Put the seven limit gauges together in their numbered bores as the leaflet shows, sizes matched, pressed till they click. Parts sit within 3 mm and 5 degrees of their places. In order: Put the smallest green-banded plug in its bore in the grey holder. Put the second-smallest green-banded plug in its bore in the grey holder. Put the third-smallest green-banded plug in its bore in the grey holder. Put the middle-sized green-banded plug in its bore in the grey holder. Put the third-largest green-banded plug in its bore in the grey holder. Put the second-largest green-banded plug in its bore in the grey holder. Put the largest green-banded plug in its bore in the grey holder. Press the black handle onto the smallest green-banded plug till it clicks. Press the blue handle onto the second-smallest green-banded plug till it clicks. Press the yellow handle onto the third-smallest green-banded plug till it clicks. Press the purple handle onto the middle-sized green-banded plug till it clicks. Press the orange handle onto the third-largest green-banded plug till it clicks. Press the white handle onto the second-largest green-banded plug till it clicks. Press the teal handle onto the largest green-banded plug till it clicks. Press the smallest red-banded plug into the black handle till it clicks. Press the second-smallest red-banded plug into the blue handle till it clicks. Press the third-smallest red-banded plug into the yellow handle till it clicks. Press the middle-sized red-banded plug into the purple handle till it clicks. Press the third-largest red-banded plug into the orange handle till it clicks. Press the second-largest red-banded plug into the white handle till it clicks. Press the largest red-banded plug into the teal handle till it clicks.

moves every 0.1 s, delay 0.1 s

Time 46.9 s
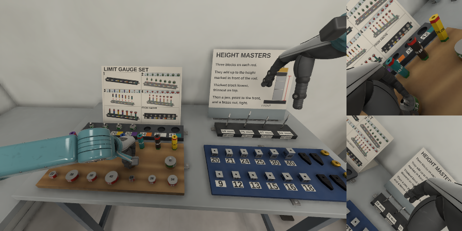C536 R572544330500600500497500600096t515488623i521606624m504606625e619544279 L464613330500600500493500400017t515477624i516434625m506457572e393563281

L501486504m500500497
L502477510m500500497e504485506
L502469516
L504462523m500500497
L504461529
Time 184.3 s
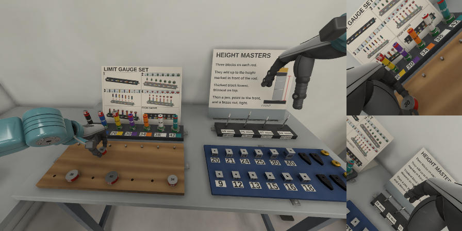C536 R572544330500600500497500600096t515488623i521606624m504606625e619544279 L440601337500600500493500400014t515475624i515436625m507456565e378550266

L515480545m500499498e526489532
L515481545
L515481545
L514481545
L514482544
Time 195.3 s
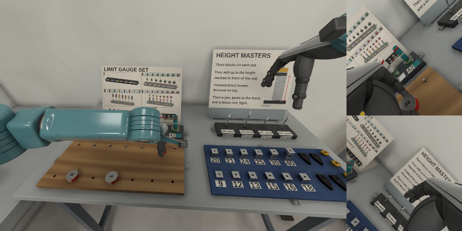C536 R572544330500600500497500600096t515488623i521606624m504606625e620544278 L492600337500600500493500400017t515477624i515434625m507456565e418547297

L478481547
L478480547
L478481547
L478482546
L479486543
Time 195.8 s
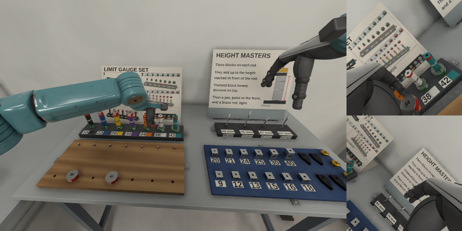C536 R572544330500600500497500600096t515488623i521606624m504606625e620544279 L481591361500600500493500400017t515477624i515434625m507455563e417544297

L482490538
L486497529
L491503520
L495505511
Le502498501
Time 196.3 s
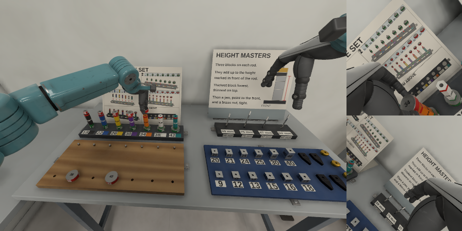C536 R572544330500600500497500600096t515488623i521606624m504606625e619544278 L472587379500600500493500400017t515477624i515434625m507455563e424544299

L500500500
hold
hold
L500503500
L500506501
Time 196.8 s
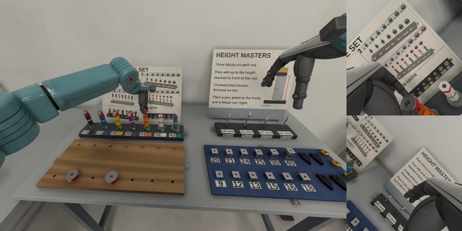C536 R572544330500600500497500600096t515488623i521606624m504606625e619544279 L472588380500600500493500400017t515477624i515434625m507455563e424543299

L500508501
L500506501
L500506500
L500505499
hold
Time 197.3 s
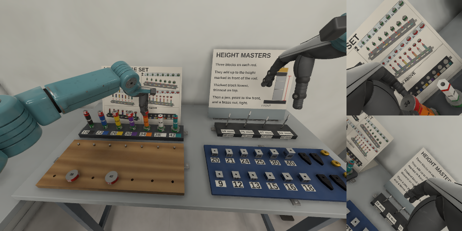C536 R572544330500600500497500600096t515488623i521606624m504606625e619544279 L472591381500600500493500400017t515477624i515434625m507455563e424545299

hold
hold
L499506500t502481495i503518494
L499510500t502479495i503519494
L499512500
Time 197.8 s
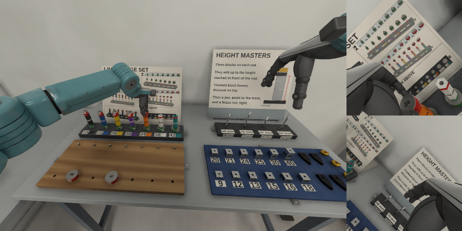C536 R572544330500600500497500600096t515488623i521606624m504606625e619544279 L472592380500600501493501400017t515477624i516434625m507455563e424545299

L498512500i502519494
L498513499
L498514499
hold
L498509500
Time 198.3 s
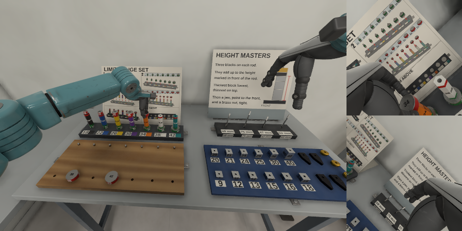C536 R572544330500600500497500600096t515488623i521606624m504606625e619544279 L472594380501600501493501400017t515477624i515434625m507455563e423547299

L499504500
L500499501
L500496501
L500493501
L500493500
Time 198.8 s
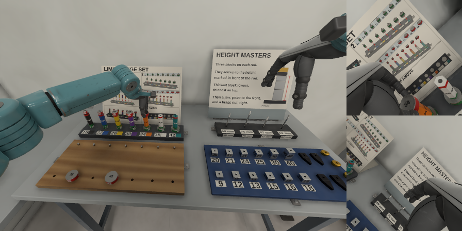C536 R572544330500600500497500600096t515488623i521606624m504606625e619544278 L472593380500600500493500400017t515477624i515434625m507456563e424546299

hold
hold
hold
L500502500
L500504500t501482496i502517495
L500504500t501484496i502516495
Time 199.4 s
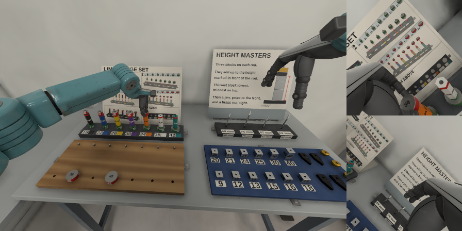C536 R572544330500600500497500600096t515488623i521606624m504606625e619544279 L472593380500600500493500400017t516477624i515434625m507456563e424546299

Li502516496
Lt501485496i503515496
hold
hold
Lt500493499i500508498
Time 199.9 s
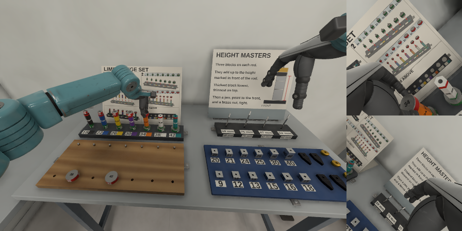C536 R572544330500600500497500600096t515488623i521606624m504606625e619544279 L472593380500600500493500400017t515477624i516434626m507456563e424547299

Lt500500501i499500500
Lt500501500i499499500
Lt500501500i500498500
Lt500501500i500498500
Lt500502500i500497500
Lt500508499i500491499m500501504
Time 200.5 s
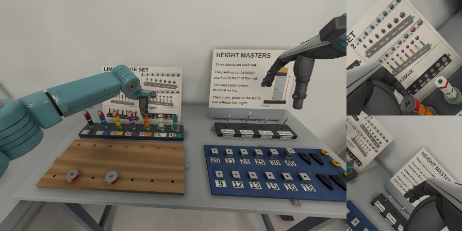C536 R572544330500600500497500600096t515488623i521606624m504606625e619544279 L472593380500600500493500400021t515480625i515431626m507456563e424547299

Lt500514499i500486500m500500506
Lt500510500m500500507
Lt500503500m500500506
Lm500501505
hold
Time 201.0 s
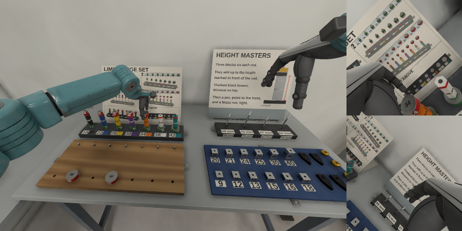C536 R572544330500600500497500600096t515488623i521606624m504606625e619544279 L472593380500600500493500400039t515491624i515417626m507456571e424547299

Lm500500502
hold
L500496500
L500489500
L495485495
L488486485e478489493
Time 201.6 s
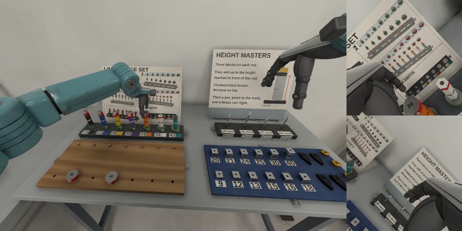C536 R572544330500600500497500600096t515488623i521606624m504606625e619544279 L472591380500600500493500400037t515489624i515417626m507456574e424546299

L478490475
L470495467
L466502462
L465509461
L465514461
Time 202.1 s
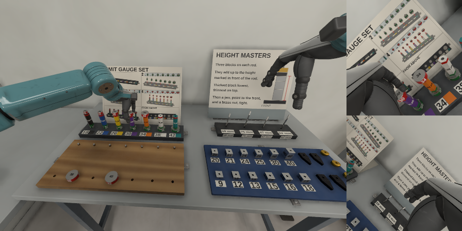C536 R572544330500600500497500600096t515488623i521606624m504606625e619544279 L458588365500600501493501400037t515489624i515417626m507456574e405543291

L466516461
L466517462e464505466
L466518462e467504464
L466518462
L466519462
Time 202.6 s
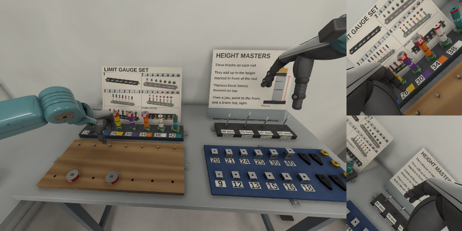C536 R572544330500600500497500600096t515488623i521606624m504606625e620544279 L440597346500600501493501400037t515489624i515417626m507456574e384547274

L466517463
L467517462
L468516464
L471515467
L476513473
